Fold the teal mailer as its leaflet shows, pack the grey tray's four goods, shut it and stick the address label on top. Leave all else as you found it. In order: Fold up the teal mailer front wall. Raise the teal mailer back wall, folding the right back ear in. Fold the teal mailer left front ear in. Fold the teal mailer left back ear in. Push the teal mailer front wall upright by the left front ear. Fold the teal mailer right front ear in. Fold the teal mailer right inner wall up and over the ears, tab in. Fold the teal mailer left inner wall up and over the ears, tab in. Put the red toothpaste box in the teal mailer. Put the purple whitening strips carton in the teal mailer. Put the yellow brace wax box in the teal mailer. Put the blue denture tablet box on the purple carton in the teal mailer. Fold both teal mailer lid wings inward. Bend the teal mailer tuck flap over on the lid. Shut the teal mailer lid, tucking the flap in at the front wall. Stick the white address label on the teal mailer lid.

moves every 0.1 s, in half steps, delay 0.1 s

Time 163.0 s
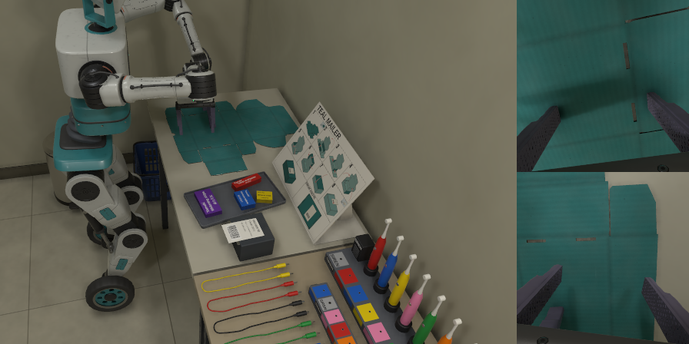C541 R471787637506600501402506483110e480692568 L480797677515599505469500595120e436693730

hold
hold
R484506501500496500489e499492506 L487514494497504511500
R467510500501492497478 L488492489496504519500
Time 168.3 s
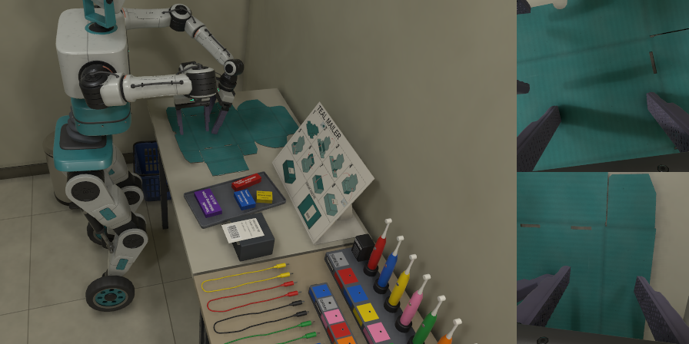C541 R470787638508600502403508477099e480691569 L481797666469594490468500595119e446707714

R540488473499518503509 L499540506505496504500
R543490471499522503500 L499540506505496504500
R544490473499524503500
R545494474498528501500
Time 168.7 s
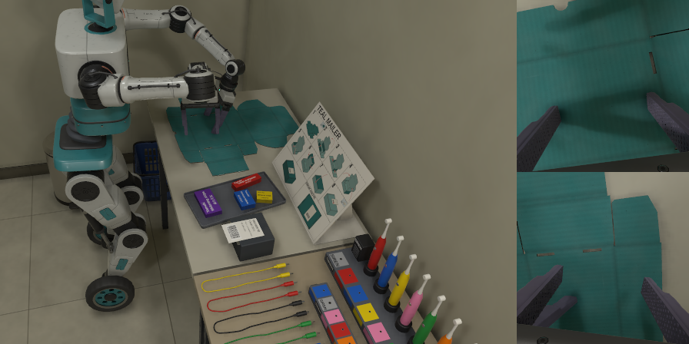C541 R478784632506600501400506493108e480690561 L481797666467594489468500595119e446708713

R547498478500532500500e497492480
R545504481500534500500
R542512484500534500500
R536520487500534500500
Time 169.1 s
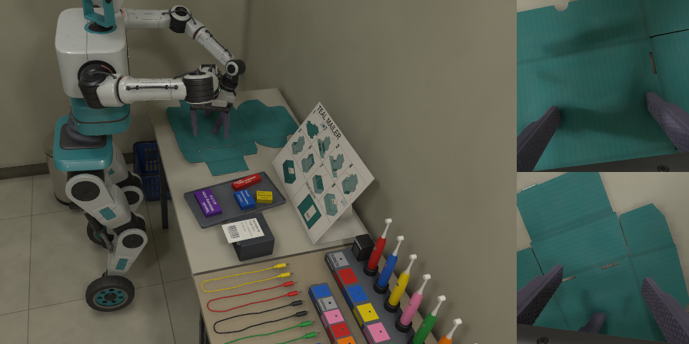C541 R487784627506600499402506518108e480690558 L481797666467594489468500595119e446708713

R535524488500534500500
R531530490500534500500
R523530488498534501500
R499502484498530501500
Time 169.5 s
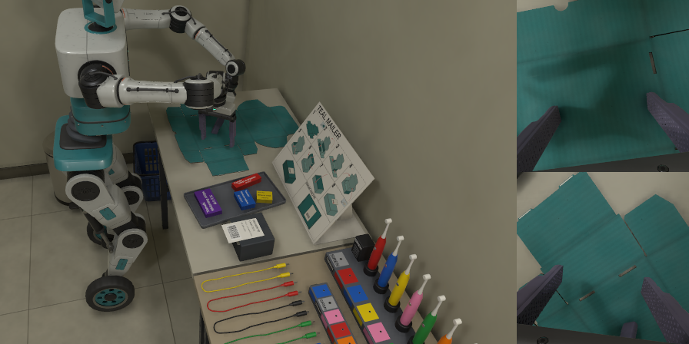C541 R493789624506600497410506543108e480693557 L481797666467594489468500595119e446708713

R476472480500528500500e492472476 L497536507506496499500
R466456476502528499500e488462470 L497514511507496493500
R467454473501528502500e487466468 L497494518510496486500e490466525
R476458477499530503500 L498490527512496478500e483454537
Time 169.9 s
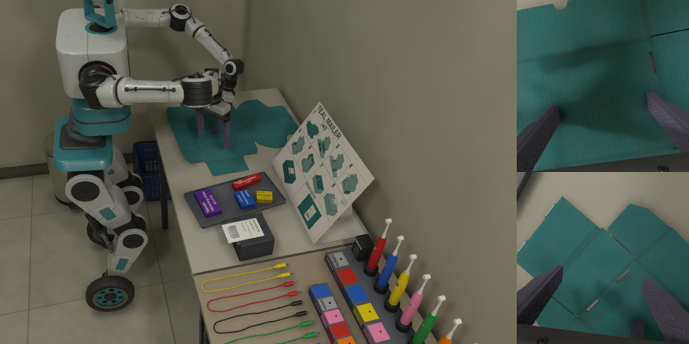C541 R487781619505600497422506562108e478687551 L481796668472596492467499595120e445704716

R493466485502532503488 L499494529513496468500e477454543
R531488509506530506500 L502500529513498464500e474458542
R571506531509528506477 L502502529511500465500e474460537
R586518543510528508500 L502502529511500465500e477462528
